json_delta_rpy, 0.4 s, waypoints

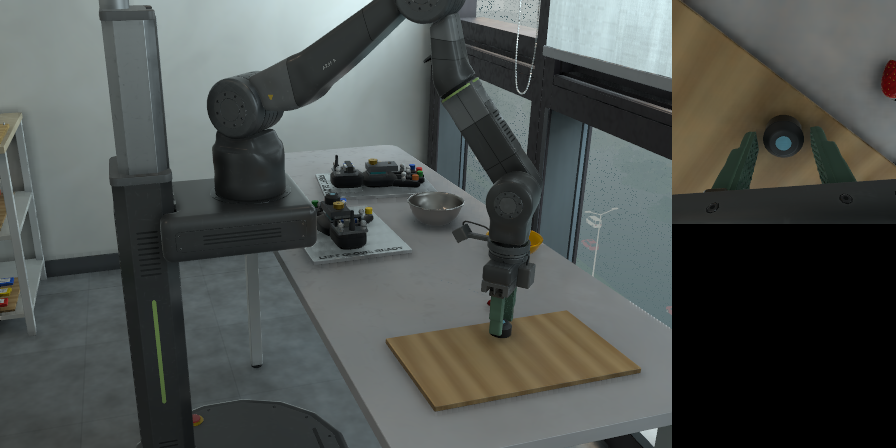R 422 -419 34, -1 1 -100, 74 68 0, 48. Base. Camera -165 -1411 637, 26 90 -35, 96 -28 0

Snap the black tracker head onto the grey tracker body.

{"arm": {"position": {"x": -0.2, "y": 0.3, "z": -9.0}, "rotation": {"roll": -0.2, "pitch": -0.5, "yaw": 0.0}, "grip": 0.08}, "base": {"forward": 0.1, "left": -0.1, "turn_left": 0.0}}
